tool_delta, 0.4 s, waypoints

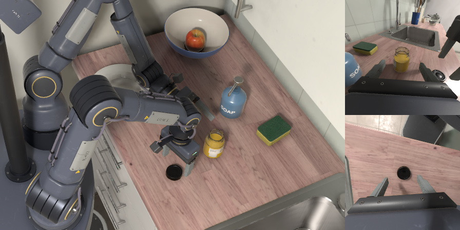R 130 1376 928, 0 100 0, -69 0 72, 80. L 200 1370 1057, 72 33 -61, -65 0 -76, 95. Camera 1445, 7 78 62, 100 -9 0

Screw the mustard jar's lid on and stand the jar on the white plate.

R499504554500500500492 L494497567500500500493
